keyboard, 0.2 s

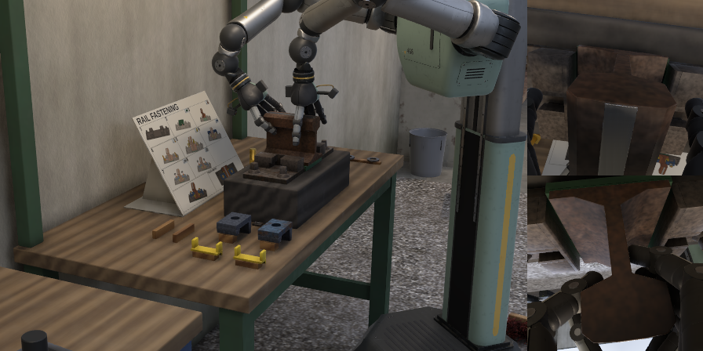R 35 538 2186, 61 76 -20, 38 -7 92, 27, tips 0 -20 142, 23 18 144, 0 25 146, -23 39 147. L 120 542 2155, 5 100 4, -39 6 -92, 126, tips 0 75 145, 23 -98 133, 0 -74 147, -23 -102 129. Base. Camera 752, 0 30 95, 100 0 0

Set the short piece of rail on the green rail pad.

R> z9 thumb 0 -29 14 index 0 34 8 middle 0 27 9 ring 0 37 6 L> thumb 0 -2 0 index 0 -2 -2
